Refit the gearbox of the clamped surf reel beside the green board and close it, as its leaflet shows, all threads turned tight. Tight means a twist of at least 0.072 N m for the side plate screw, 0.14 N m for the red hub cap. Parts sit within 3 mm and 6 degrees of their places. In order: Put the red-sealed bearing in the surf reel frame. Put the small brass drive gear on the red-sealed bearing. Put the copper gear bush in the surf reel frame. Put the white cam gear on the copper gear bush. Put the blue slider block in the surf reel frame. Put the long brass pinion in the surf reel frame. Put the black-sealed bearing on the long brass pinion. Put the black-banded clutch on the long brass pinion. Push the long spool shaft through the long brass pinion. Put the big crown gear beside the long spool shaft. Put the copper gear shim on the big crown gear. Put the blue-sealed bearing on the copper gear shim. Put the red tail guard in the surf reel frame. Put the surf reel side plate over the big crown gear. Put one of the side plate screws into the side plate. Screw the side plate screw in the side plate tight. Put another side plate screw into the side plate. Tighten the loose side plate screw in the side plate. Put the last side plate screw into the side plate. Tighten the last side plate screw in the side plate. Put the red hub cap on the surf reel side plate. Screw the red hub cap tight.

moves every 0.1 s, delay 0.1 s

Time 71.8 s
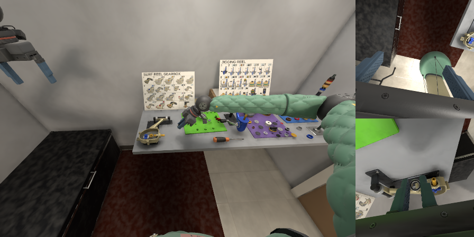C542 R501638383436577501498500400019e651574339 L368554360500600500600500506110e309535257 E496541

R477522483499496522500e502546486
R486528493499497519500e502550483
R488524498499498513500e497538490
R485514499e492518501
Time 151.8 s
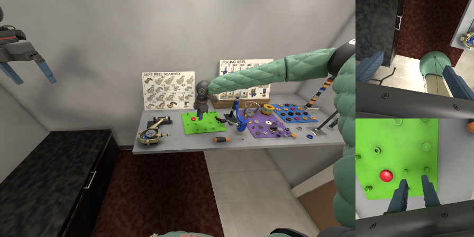C542 R540638404499600500518500402026e636531347 L368554360500600500600500506110e309535257 E496541

R551504520500527499500e532516479
R553504521500528499500e531514478
R553505520500527500500e525508480
R552506520500527500500e522504481
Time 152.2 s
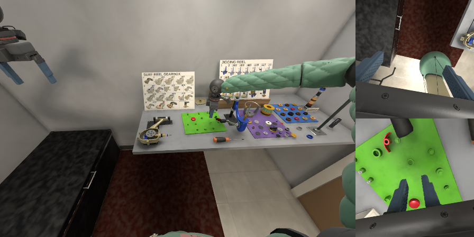C542 R562639412500600500479500402026e649536339 L368554360500600500600500506110e309535257 E496541

R544512517500526500500e516505486
R534520513500524500500
R519524508500518500500
R508523504500511500500e503512499
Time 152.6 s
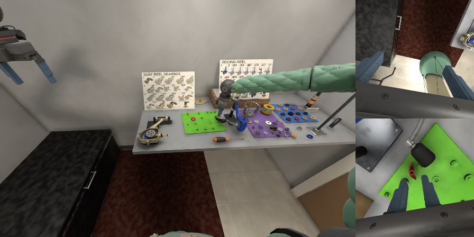C542 R578644418500600500446500416026e655539334 L368554360500600500600500506110e309535257 E496541

R502515502500505500500e503511499
hold
hold
hold
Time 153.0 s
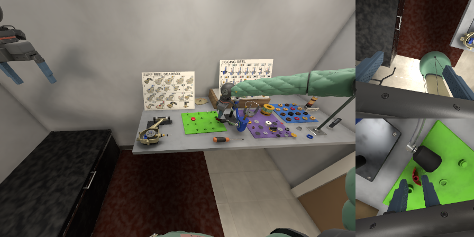C542 R579649418500600500440500420026e655543334 L368554360500600500600500506110e309535257 E496541

hold
hold
R500503501
R499503501
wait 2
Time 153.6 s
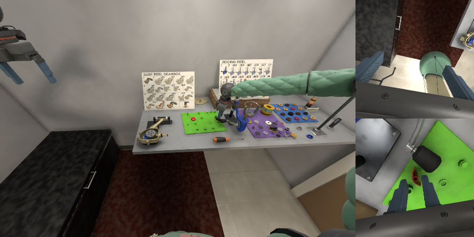C542 R579649418500600500440500420026e655543334 L368554360500600500600500506110e309535257 E496541

hold
R501506500500501500500
R500510500
R500512500
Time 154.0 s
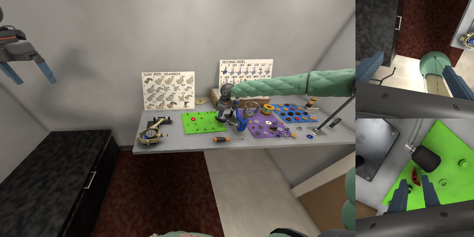C542 R579650418500600500440500420026e655544334 L368554360500600500600500506110e309535257 E496541

R500510501500501500500
R501507501
hold
hold
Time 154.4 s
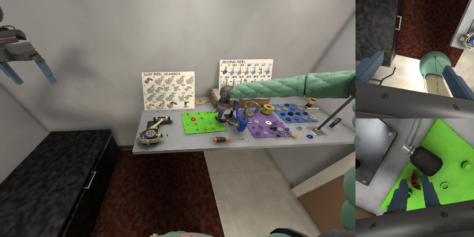C542 R579653418500600500439500421026e655545335 L368554360500600500600500506110e309535257 E496541

R500502501500500500474
hold
hold
hold
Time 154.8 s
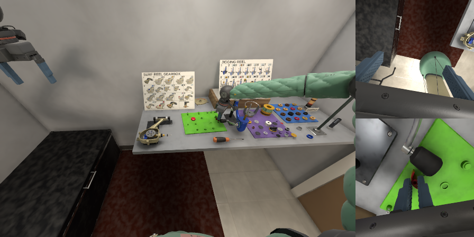C542 R579653418500600501439500421012e655545335 L368554360500600500600500506110e309535257 E496541

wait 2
R501492501
R500479501499498500500
R497465500499492500500
R492458498500485500500e504478492
R480462493500479500500
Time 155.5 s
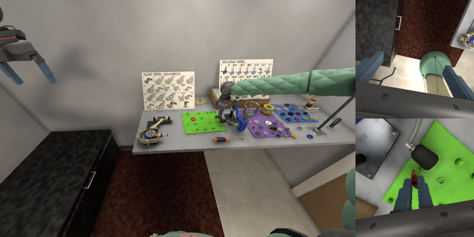C542 R578644418500600500443500418012e656542333 L368554360500600500600500506110e309535257 E496541

R466470489499475500500
R456486485499476500500
R450495484499477500500
R447501482499478500500e477493519
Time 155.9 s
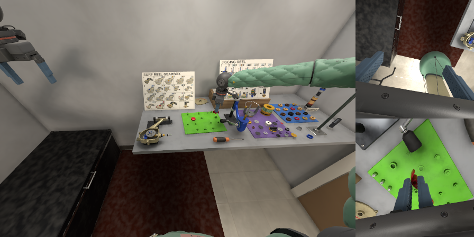C542 R566631414500600500471500404012e653536335 L368554360500600500600500506110e309535257 E496541

R446501482499478500500e474491520
R447501482500478500500e473493520
R446502481500478500500e473498520
R448502482499478500500e471497520
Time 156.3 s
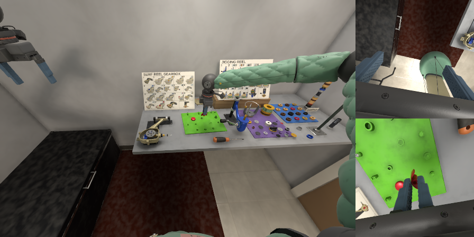C542 R544631406501600499503499400012e642534344 L368554360500600500600500506110e309535257 E496541

R447503482499478500500e467496521
R448501483499479501500e466496520
R448501482500479501500e465496519
R448502482500478500500
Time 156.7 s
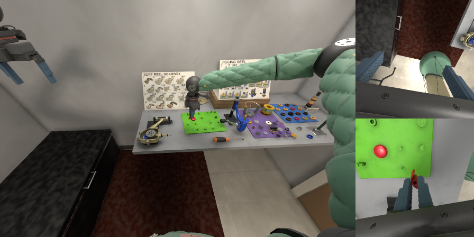C542 R521631398501600499534499406012e629533353 L368554360500600500600500506110e309535257 E496541

R448503482500478500500
R448502483499478500500
R448502483499479500500e456498517
R447501482500478500500e453497516
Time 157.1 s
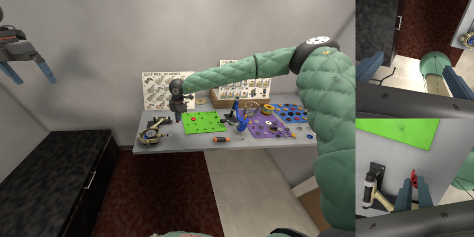C542 R500631391502600499561498421012e612533361 L368554360500600500600500506110e309535257 E496541

R448501482500479500500e454499514
R448502482500478500500e453501513
R449502483500479500500e453501511
R448501483500479500500e452501509
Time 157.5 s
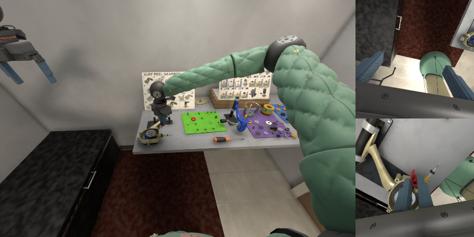C542 R477631383503600500583497444012e593534368 L368554360500600500600500506110e309535257 E496541

R448502482499478500500e449504508
R448503482500479500500e448504506
R449505482500479500500e447504504
R456514485500479500500
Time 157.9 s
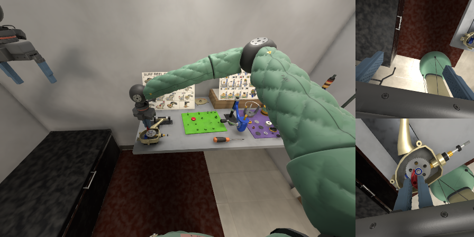C542 R455631375503600500596497472012e572535371 L368554360500600500600500506110e309535257 E496541

R466520489500478500500
R482524495500484501500
R494522499500491501500
R500515501
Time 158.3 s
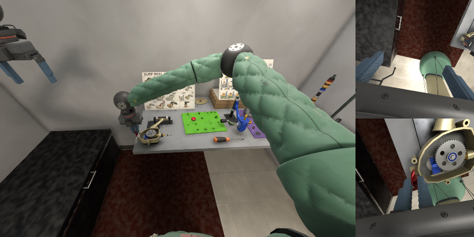C542 R441637370504600501600496500012e558541373 L369554360500600500600500506110e310535257 E496541

R501506501500499500500
hold
hold
hold
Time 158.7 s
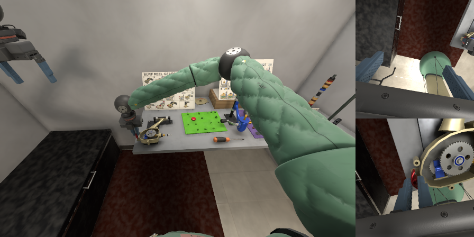C542 R441641370503600501600497503012e557543373 L369554360500600500600500506110e310535257 E496541

hold
hold
R502500502
hold
R501501501
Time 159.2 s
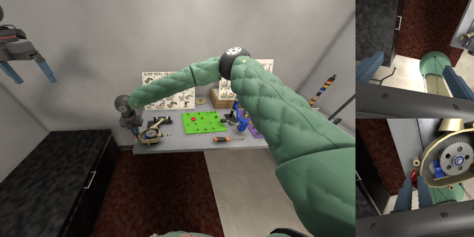C542 R441640370503600501600497503012e557543373 L369554360500600500600500506110e310535257 E496541

hold
hold
R501504501500500501500
R501506500500501501500
R501507500
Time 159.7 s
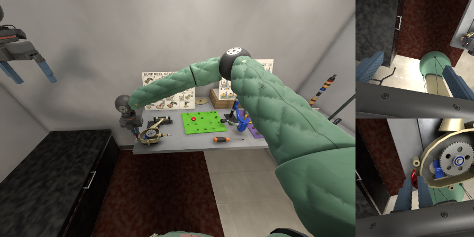C542 R441641370503600501600497503012e557543373 L369554360500600500600500506110e310535257 E496541

R500506500
hold
R501502501
hold
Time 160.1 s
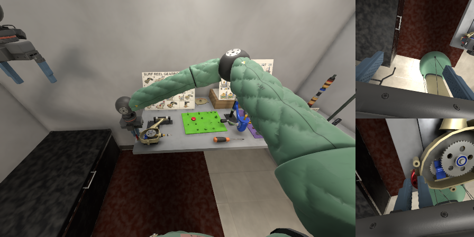C542 R441643370503600501600497502012e557544373 L369554360500600500600500506110e310535257 E496541

hold
R501505501
R501507501
R500506501
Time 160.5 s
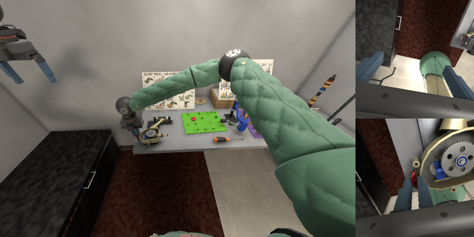C542 R441643370503600501600497502012e557544373 L369554360500600500600500506110e310535257 E496541

hold
hold
R501502501
R501502501500500501510
R501502501500500501506
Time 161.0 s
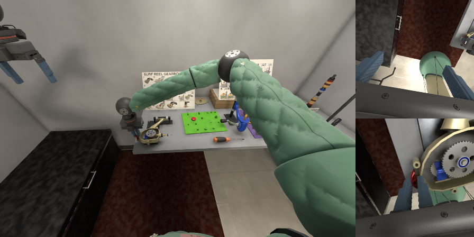C542 R441644370503600501600497502012e557545373 L369554360500600500600500506110e310535257 E496541

hold
hold
R501500501
R501491501
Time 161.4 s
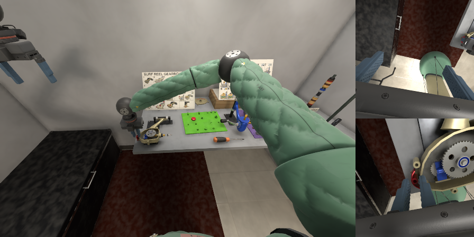C542 R441644370502600501600498502018e557545373 L369554360500600500600500506110e310535257 E496541

R503481502
R510475506
R520476511e520481498
R533484518e531485498
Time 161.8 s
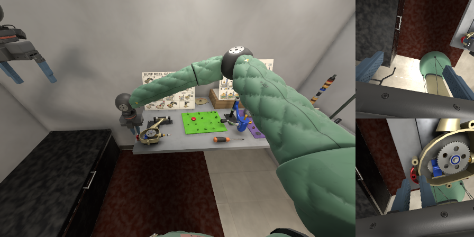C542 R442637371502600502600498502018e560541373 L369554360500600500600500506110e310535257 E496541

R543493523499500500524e539489497
R549501526
R550503527
R550503527
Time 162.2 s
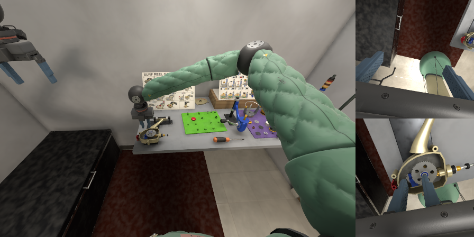C542 R458633379502600501600498502037e576537371 L369554360500600500600500506110e309535257 E496541

R549503526
R549503526e542498491
R549503526e539498490
R550503527500500500500e541497488
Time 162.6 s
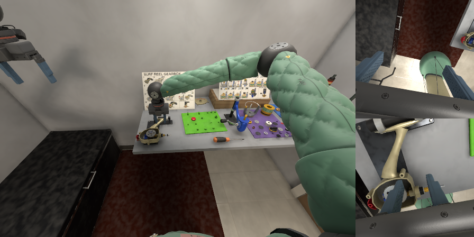C542 R478633389502600501600498502042e594538368 L368554360500600500600500506110e309535257 E496541

R549504526e540498487
R550503527
R549503526
R550504527
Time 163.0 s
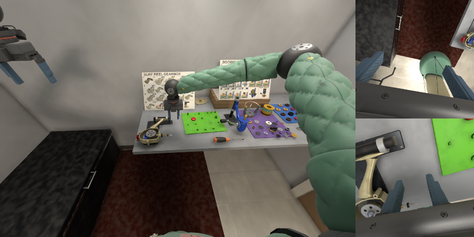C542 R498634399501600501600499502042e610539363 L368554360500600500600500506110e309535257 E496541

R549504526e533501485
R549503526e532499484
R550503527500500501500e530499484
R550503527
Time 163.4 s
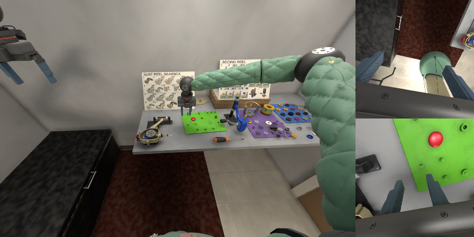C542 R519635410501600501600499502042e624540357 L368554360500600500600500506110e309535257 E496541

R550503528
R547504528
R546505530
R544506534500501500500e513504492
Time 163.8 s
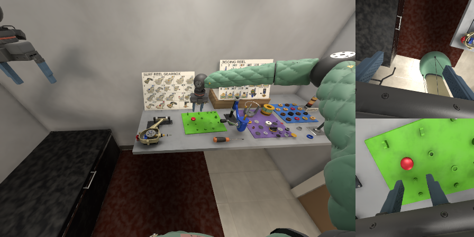C542 R539635421500600501600500502042e634542351 L368554360500600500600500506110e309535257 E496541

R540507538e506502496
R534508543
R527510547
R516512551
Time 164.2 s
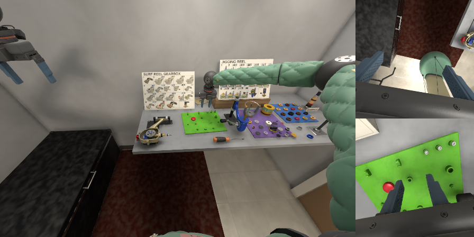C542 R555637436500600500600500501042e637544350 L368554360500600500600500506110e309535257 E496541

R506514553500500500500
R499515553e463514522
R497516555e458515522
R495515551e455517522 Le499500497
